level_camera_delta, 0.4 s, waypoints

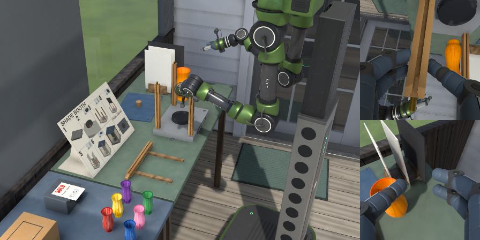R 159 975 2258, -58 47 66, 74 -4 68, 32, tips 0 -25 146, 12 23 146, -12 23 147. L 67 1045 1820, 30 69 66, -93 6 36, 15, tips 0 14 144, 12 -18 146, -12 -18 146. Base. Camera 2123, 1 54 84, 100 -1 0

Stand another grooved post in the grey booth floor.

R501500500500500500501t500500499i500500500m500500500 L501500501500500500488t500502500i500500500m500500500 B500500500
